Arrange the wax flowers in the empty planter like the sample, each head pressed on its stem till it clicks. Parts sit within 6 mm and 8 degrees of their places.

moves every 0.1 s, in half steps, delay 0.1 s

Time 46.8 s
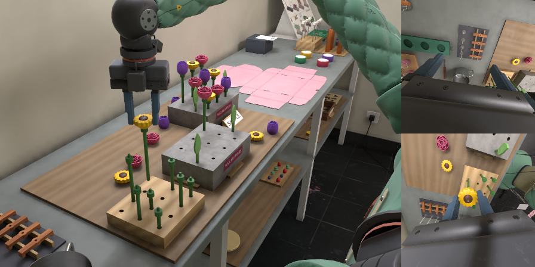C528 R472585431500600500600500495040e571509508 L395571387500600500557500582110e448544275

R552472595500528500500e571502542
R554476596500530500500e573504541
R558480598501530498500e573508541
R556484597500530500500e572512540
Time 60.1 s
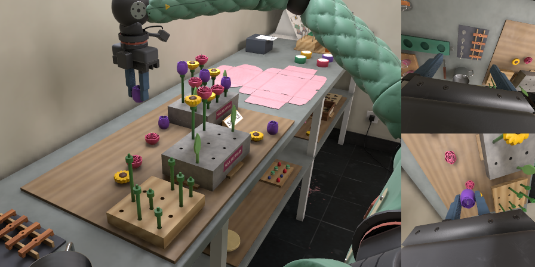C528 R461589469500600500584500445031e573533528 L395572387500600500557500582110e448544275

R501490419498462499500
R503490419498462499500
R503490418499462502500e452502471
R506490417499462502500e454500467
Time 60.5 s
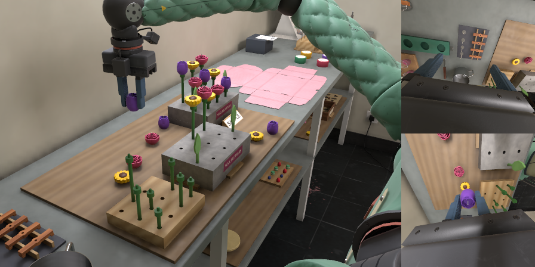C528 R461587449501600500596499474031e563532522 L395572387500600500557500582110e448544275

R508490418500462500500
R508492418500462500500
R506490417500462500500
R507492424498464499500
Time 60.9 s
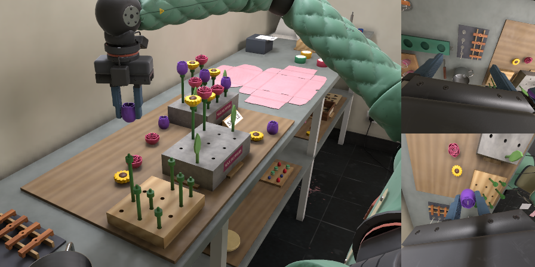C528 R462586434500600500600500498031e557532517 L395571387500600500557500582110e448544275

R509492434498468499500e457506469
R510494447499474502500
R507494461499482502500
R506496478500490500500
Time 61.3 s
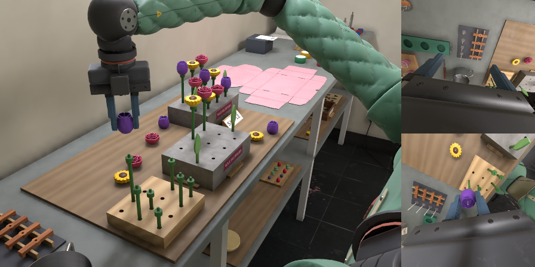C528 R463585420500600500598500521031e551531511 L395571387500600500557500582110e448544275

R502496490
hold
hold
hold
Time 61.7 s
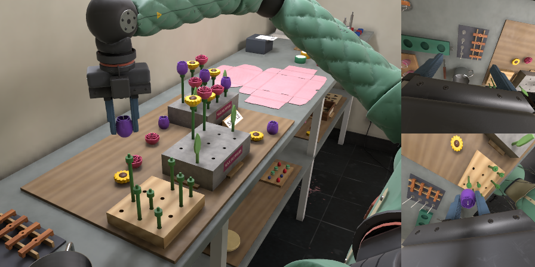C528 R463585417500600500597499525031e549531509 L395571387500600500557500582110e448544275

hold
hold
R505498503
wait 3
R504508500499498502500
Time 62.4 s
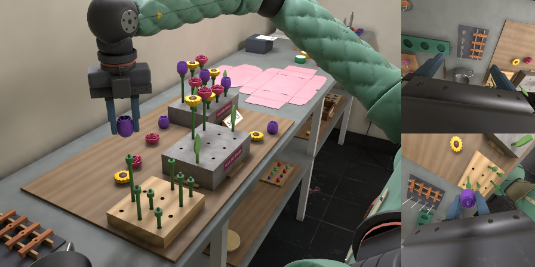C528 R463585417500600500597499525031e549531510 L395571387500600500557500582110e448544275

R506520501
R506534501
R506542501
R504536500
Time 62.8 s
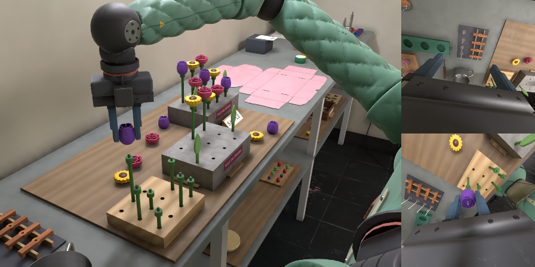C528 R464591417500600500597500526031e549533511 L395571387500600500557500582110e448544275

R504526500
R503516499
R503514499e490512498
R503514499
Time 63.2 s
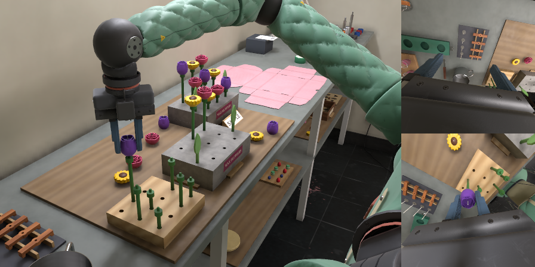C528 R464596417500600500597500526031e548537512 L395571387500600500557500582110e448544275

R504514500
R504512502
R502514501
hold
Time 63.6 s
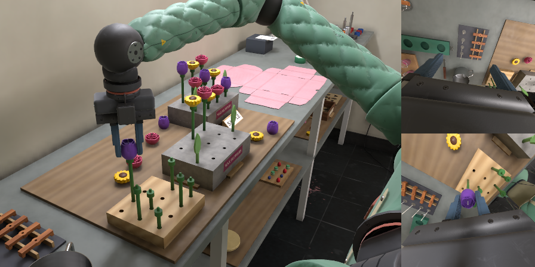C528 R464598417499600500597501526032e548537512 L395571387500600500557500582110e448544275

hold
hold
hold
R504500502
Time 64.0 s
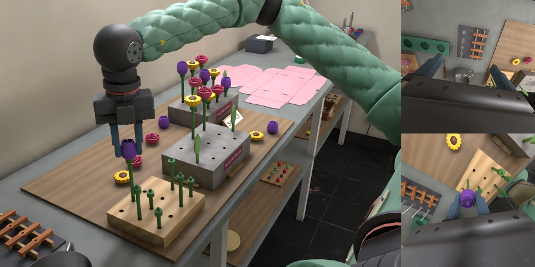C528 R464598417500600500597500526032e547537512 L395572387500600500557500582110e448544276

R504484502
R504456502
R507428503e507476490
R517420519e520474500
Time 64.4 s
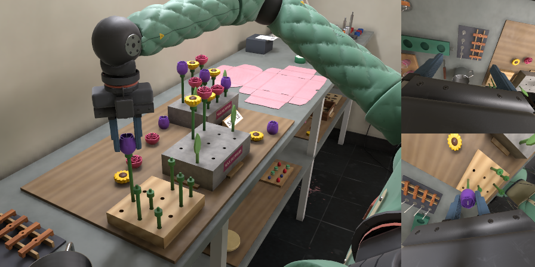C528 R464591417500600500597500526032e549534511 L394572387500600500557500582110e448544275

R526430539e532484517
R536444565e545496537
R545458583e557504549
R550470592e562512556
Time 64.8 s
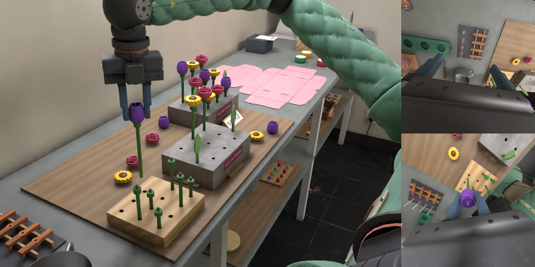C528 R469580427500600500597500526032e557531516 L395571387500600500557500582110e448544276

R552478591e563518554
R552486591e564522552
R552490591e565524550
R548494585e560526546
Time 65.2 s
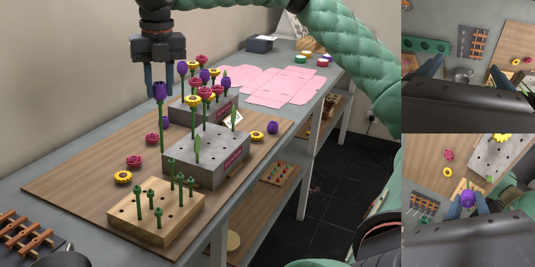C528 R479577446500600500597501526032e572533528 L395571387500600500557500582110e448544275

R543496573e551524537
R533500557e537522529
R523498540e523516517
R514498522
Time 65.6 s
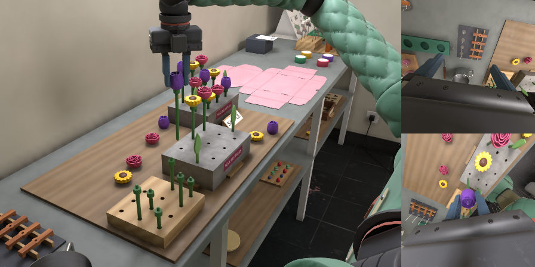C528 R487576461500600500597500526032e587537537 L395571387500600500557500582110e448544275

R508498511
hold
hold
hold
R504508500500500500509
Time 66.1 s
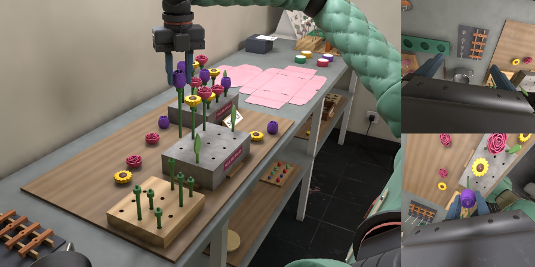C528 R488576462500600500597500526032e588537538 L395571387500600500557500582110e448544275

R504520500
R504530500
R502530501
R502524501
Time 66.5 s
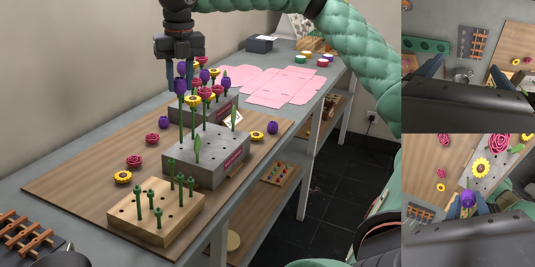C528 R488582462500600500597500526032e588540539 L395571387500600500557500582110e448544275

R503518499
R504518500
R504524500500500500509e490512502
R504532500
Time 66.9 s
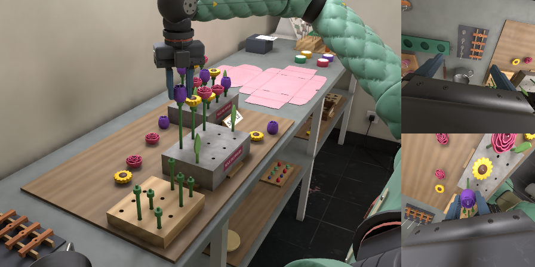C528 R488586462500600500597500526032e587541540 L395571387500600500557500582110e448544275

R504536500500500500509
R504532500
R502522501
R502510501
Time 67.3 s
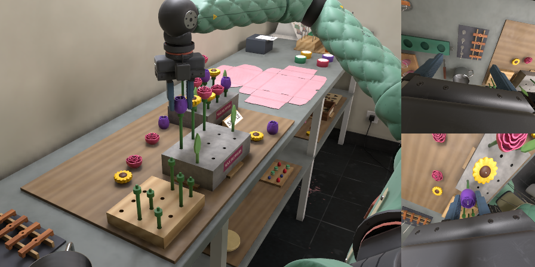C528 R488593462500600500597500526033e587544541 L395572387500600500557500582110e448544275

hold
R504500500
hold
R504500502500500500510
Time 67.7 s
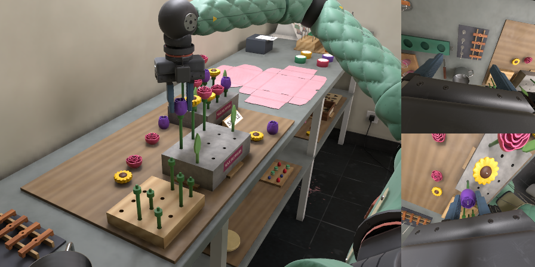C528 R488594462500600500597500526033e587545541 L395571387500600500557500582110e448544275

R502500501500500500503
R503500499500500500507
hold
R504496500
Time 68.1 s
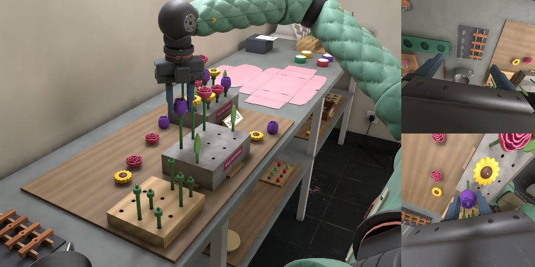C528 R488595462500600500597500526036e586545541 L395572387500600500557500582110e448544275

hold
hold
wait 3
R502482501
R502462501
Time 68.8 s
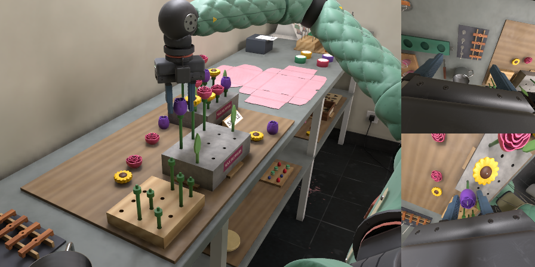C528 R488594462500600500597500526040e587545541 L395572387500600500557500582110e448544275

R501434498e493476486
R495418496500498500500e488466479
R483420490500494500500e476470476
R466446484500492500520
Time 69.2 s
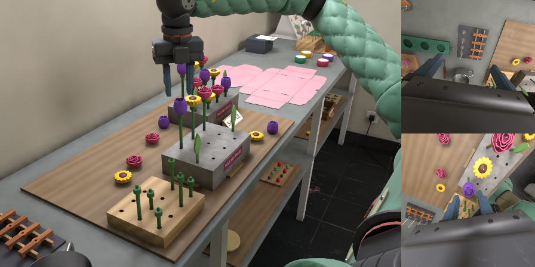C528 R486579461500600500596500528040e586538537 L395571387500600500557500582110e448544275

R447488477500488500500
R432520470500486500500
R425552467500484500500e414526471
R429570469499484502500
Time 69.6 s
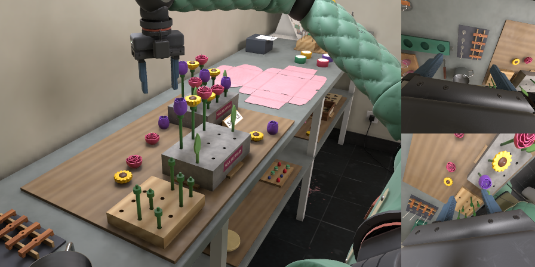C528 R475580456501600500594499535060e576538533 L394572387500600500557500582110e448544275

R435582469499486502500
R442588473499488502500
R448594475501488503500e432552479
R455598479501490503500e439550480
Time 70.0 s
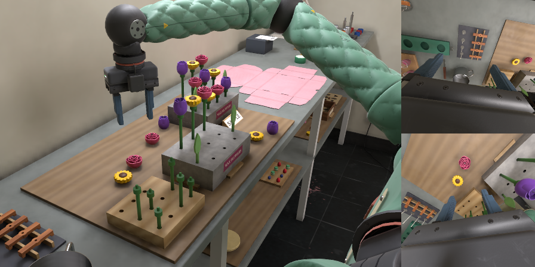C528 R461598450501600500590500544060e562546528 L395571387500600500557500582110e448544275

R465596481500492500500
R475588488500494500500
R486570493499496502500
R495548497499498502500
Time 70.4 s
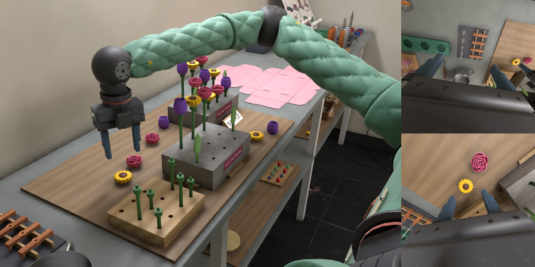C528 R453619446501600500587499550060e551557526 L394572387500600500557500582110e448544275

R501528498
R503512499
hold
hold
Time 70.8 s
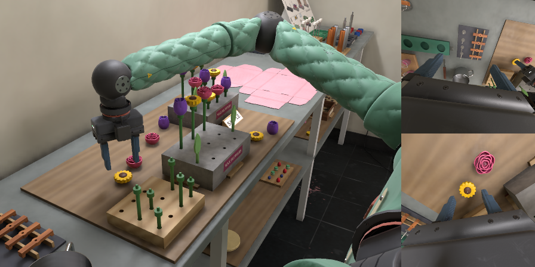C528 R453624446500600500587500550060e550559526 L395571387500600500557500582110e448544275

hold
hold
R502508501
R500522500
R500538500e485522495
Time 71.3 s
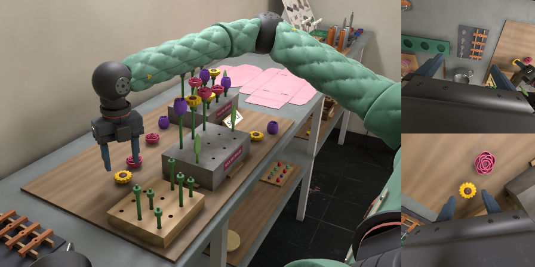C528 R452625446500600500587500550060e550560526 L395571387500600500557500582110e448544275

R500542500
R502534501
R504522502
R504508502
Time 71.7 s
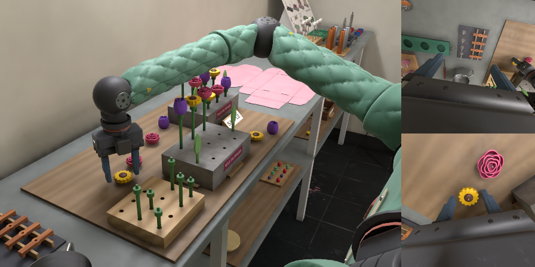C528 R452633446501600500587500550060e549563526 L395572387500600500557500582110e448544275

hold
hold
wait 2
R503498499499500502476
hold
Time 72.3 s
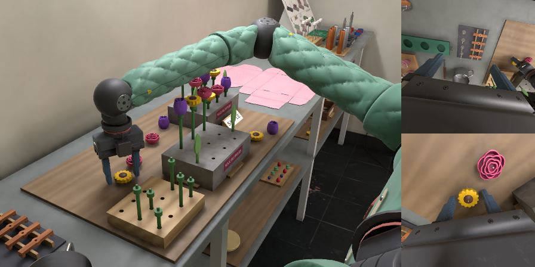C528 R452634446500600500587500550060e549564526 L395572387500600500557500582110e448544275

hold
R502496501
hold
hold
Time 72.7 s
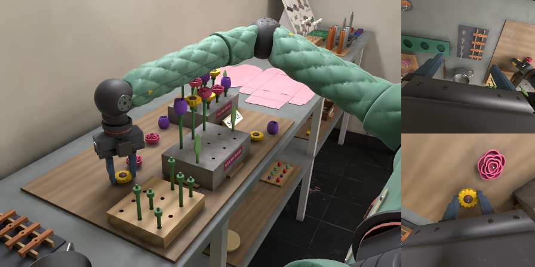C528 R452634446500600499587500550042e549564527 L395571387500600500557500582110e448544275

R504488500500500500492
R504474500
R507452490502496501504
R514430471502490501500
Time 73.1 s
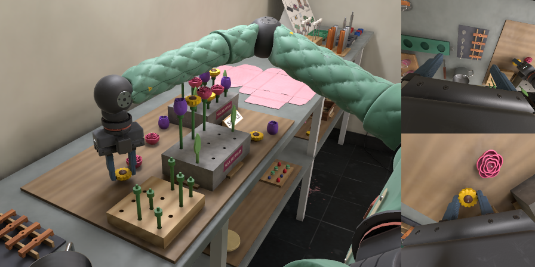C528 R452631446500600500587500550040e549563527 L395572387500600500557500582110e448544275

R523418447500482500504
R531418430500476500500e481464471
R534424423500474500500e478464467
R537424418500472500500e475468464
